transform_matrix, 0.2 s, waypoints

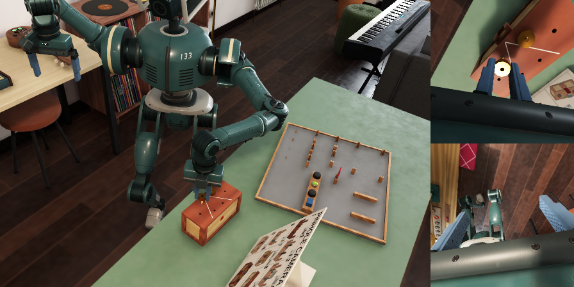R 393 -276 395, 0 0 -100, 0 -100 0, 110. L 554 188 128, 0 0 -100, 6 100 0, 22. Base. Camera 1289 248 976, -76 -4 -65, -11 99 7
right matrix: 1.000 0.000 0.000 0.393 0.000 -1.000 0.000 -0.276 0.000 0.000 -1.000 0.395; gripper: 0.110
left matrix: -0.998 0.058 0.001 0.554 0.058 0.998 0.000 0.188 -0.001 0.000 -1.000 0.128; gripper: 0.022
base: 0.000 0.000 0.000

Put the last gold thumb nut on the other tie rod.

left matrix: -0.998 0.058 0.000 0.554 0.058 0.998 0.001 0.188 0.000 0.001 -1.000 0.122; gripper: 0.000
